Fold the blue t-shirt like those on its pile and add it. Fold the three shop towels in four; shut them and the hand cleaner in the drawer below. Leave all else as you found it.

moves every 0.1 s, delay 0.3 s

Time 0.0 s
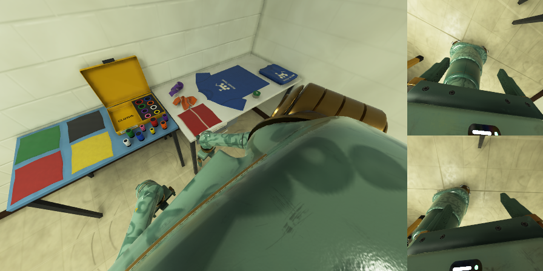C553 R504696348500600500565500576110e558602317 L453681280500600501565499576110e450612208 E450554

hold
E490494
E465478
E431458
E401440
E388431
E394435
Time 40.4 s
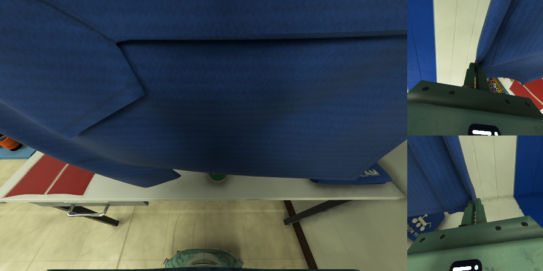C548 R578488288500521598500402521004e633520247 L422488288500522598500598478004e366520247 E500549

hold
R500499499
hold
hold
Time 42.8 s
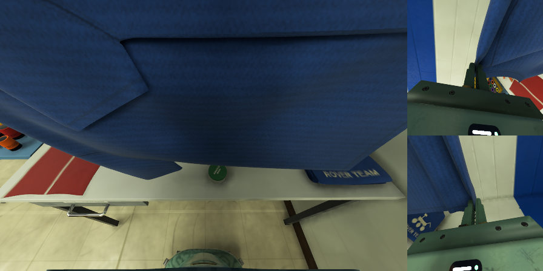C548 R578488288500521598500402521004e633520247 L422488288500522598500598478004e366520247 E500549

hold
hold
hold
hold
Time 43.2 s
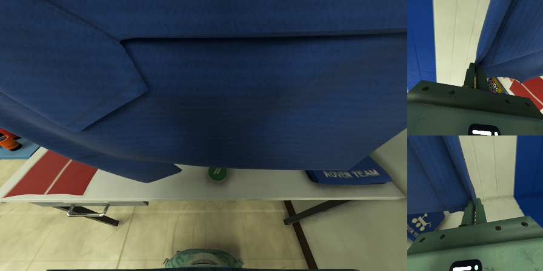C548 R578488288500521598500402521004e633520247 L422488288500522598500598478004e366520247 E500549

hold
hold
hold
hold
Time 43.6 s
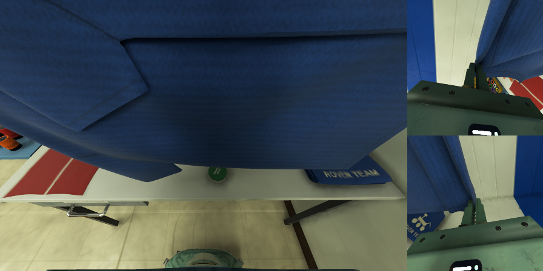C548 R578488288500521598500402521004e633520247 L422488288500522598500598478004e366520247 E500549

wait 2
B496500500
B484500499
B468500498
B456500498
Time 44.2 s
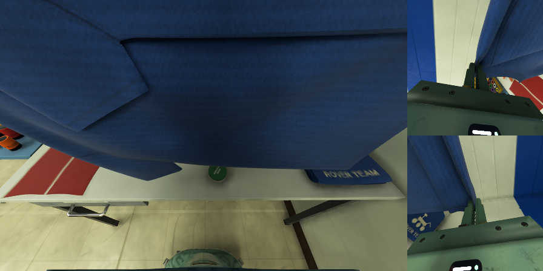C549 R578488288500522598500402522004e633520246 L422488288500522598500598478004e366520246 E500549

B453500498
B460500499
B475501499
hold
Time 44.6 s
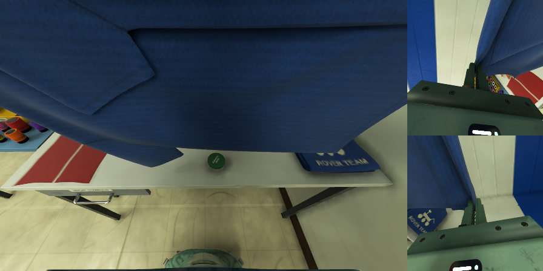C548 R578487287500521598500402521004e633520247 L422488288500522598500598478004e366520248 E500549

L499501504
R500500502
hold
hold
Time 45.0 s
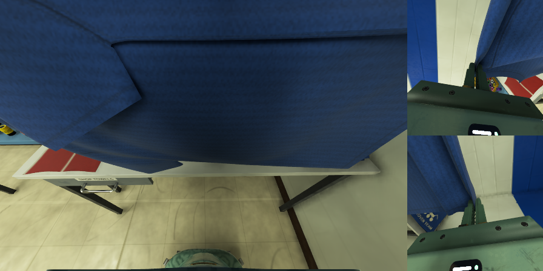C549 R578488288500522598500402522004e633520246 L422488288500522598500598478004e366520247 E500549

hold
hold
hold
hold
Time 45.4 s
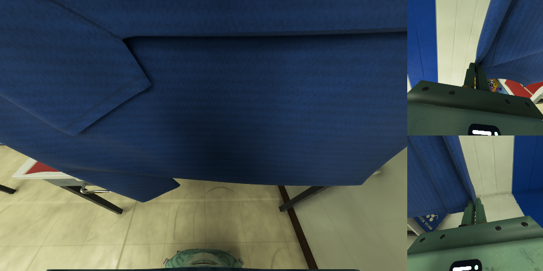C548 R578488287500521598500402521004e633520247 L422488288500522598500598478004e366520247 E500549

hold
hold
hold
hold
